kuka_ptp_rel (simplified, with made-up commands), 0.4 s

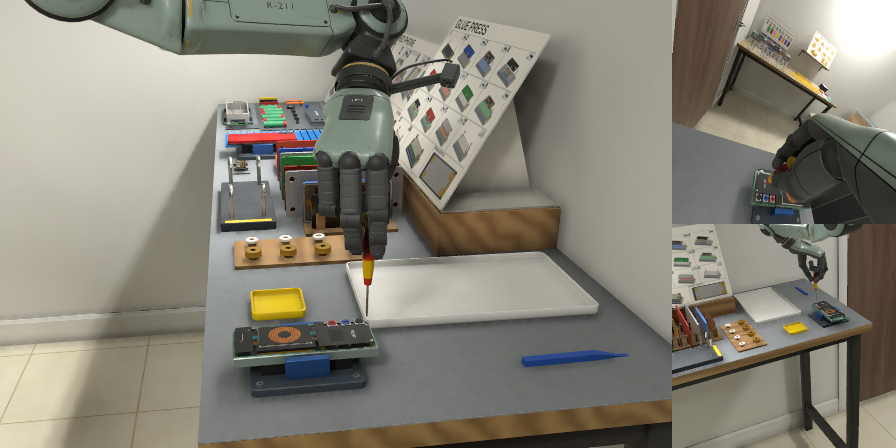R joints 8 45 41 -36 -109 122, 641 -207 146, -5 -9 -99, -69 -72 10, 1, tips 21 44 149, 31 66 150, 8 63 150, -13 50 71. Torso joints 824. Base. Camera 245 -787 425, 49 80 -35, 85 -52 0

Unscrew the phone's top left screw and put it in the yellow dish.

PTP_REL {A1 -0.03, A2 0.15, A3 -1.36, A4 0.25, A5 0.97, A6 0.78}
GRIP(0.0)
